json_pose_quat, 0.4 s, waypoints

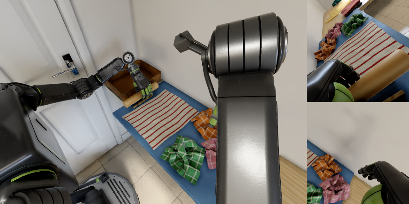R 477 -336 386, 0 0 -100, 100 0 0, 96, tips 15 -12 123, 21 106 124, 4 106 125, -13 107 122, -28 104 102. L 555 143 56, 0 0 -100, 1 100 0, 34, tips 16 -18 124, 21 -67 125, 4 -67 125, -13 -67 122, -28 -90 109. Base. Camera 192 -406 669, 44 54 -72, 74 -67 -4
{"right": {"position": [0.477, -0.336, 0.386], "rotation": [0.001, -0.707, -0.707, 0.000], "gripper": 0.096, "thumb": [0.015, -0.012, 0.123], "index": [0.021, 0.106, 0.124], "middle": [0.004, 0.106, 0.125], "ring": [-0.013, 0.107, 0.122], "little": [-0.028, 0.104, 0.102]}, "left": {"position": [0.555, 0.143, 0.056], "rotation": [0.000, -0.005, -1.000, -0.002], "gripper": 0.034, "thumb": [0.016, -0.018, 0.124], "index": [0.021, -0.067, 0.125], "middle": [0.004, -0.067, 0.125], "ring": [-0.013, -0.067, 0.122], "little": [-0.028, -0.090, 0.109]}, "base": [0.000, 0.000, 0.000]}

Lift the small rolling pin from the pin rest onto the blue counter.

{"right": {"position": [0.477, -0.337, 0.386]}, "left": {"position": [0.557, 0.101, 0.066], "rotation": [-0.001, -0.002, -1.000, -0.002], "gripper": 0.020, "thumb": [0.016, -0.035, 0.121], "index": [0.021, -0.059, 0.123], "middle": [0.004, -0.064, 0.124], "ring": [-0.012, -0.065, 0.121]}}
